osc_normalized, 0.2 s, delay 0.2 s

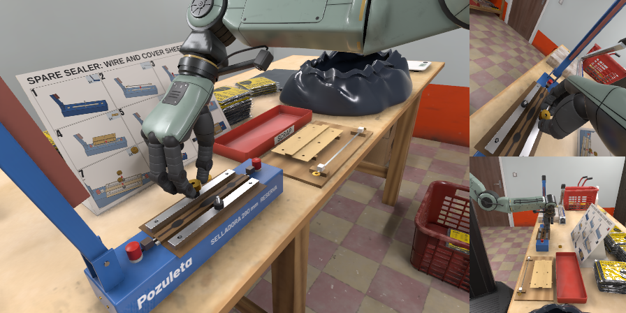R 116 603 98, 0 -1 -100, -93 37 0, 20, tips 20 35 149, 31 74 150, 7 74 149, -13 51 67. Base. Camera -239 407 352, 83 28 -48, 27 -96 -9

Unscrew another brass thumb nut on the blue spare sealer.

[0.001, -0.006, 0.000, -0.011, 0.001, -0.434, 0.51, 0.000, -0.012, 0.000, 0.000, 0.009, 0.000, 0.001, 0.011, 0.000, 0.000, 0.000, 0.000, 0.000, 0.000, 0.000]
